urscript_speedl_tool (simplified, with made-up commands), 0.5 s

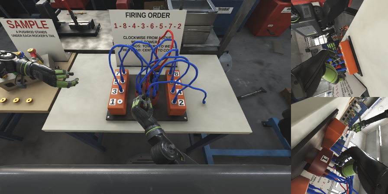R 2 440 273, 24 6 97, -97 -3 24, 2, tips 15 39 123, 23 56 125, 6 56 125, -10 40 64, -21 40 57. L -338 427 381, 67 50 55, -64 0 77, 40, tips 15 -19 125, 24 -74 125, 6 -74 126, -10 -40 66, -22 -40 59. Base. Head 0 57. Camera 1428, 0 84 54, 100 0 0

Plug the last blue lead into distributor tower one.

right: speedl(in_tool([0.000, 0.000, 0.001, 0.00, 0.00, 0.00]), a=5)
right: rq_move(199)
right: set_thumb([0.000, -0.006, 0.000])
right: set_index([0.000, 0.005, 0.000])
right: set_middle([0.000, 0.006, 0.000])
right: set_ring([0.000, 0.000, 0.002])
right: set_little([0.000, -0.002, 0.001])
left: speedl(in_tool([0.000, 0.001, 0.001, 0.00, 0.00, 0.00]), a=5)
left: rq_move(148)
left: set_thumb([0.000, 0.000, 0.000])
left: set_index([0.000, 0.000, 0.000])
left: set_middle([0.000, 0.000, 0.000])
left: set_ring([0.000, 0.000, 0.000])
left: set_little([0.000, 0.000, 0.000])
set_base([0.000, 0.000, 0.000])
set_head([0.00, 0.00])
